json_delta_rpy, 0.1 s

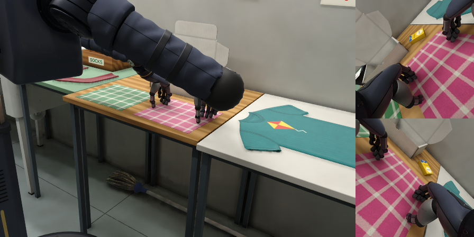R 553 -152 17, 0 0 -100, 92 38 0, 45, tips 15 17 124, 21 76 125, 4 77 125, -12 77 122, -28 79 109. L 519 42 18, 0 0 -100, -100 3 0, 45, tips 15 -17 125, 21 -77 125, 4 -77 125, -12 -77 122, -28 -79 109. Base. Camera -253 -834 445, 65 65 -39, 72 -69 6

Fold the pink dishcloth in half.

{"right": {"position": {"x": 0.0, "y": 0.3, "z": -1.1}, "grip": 0.46}, "left": {"position": {"x": 0.0, "y": 0.2, "z": -0.7}}}
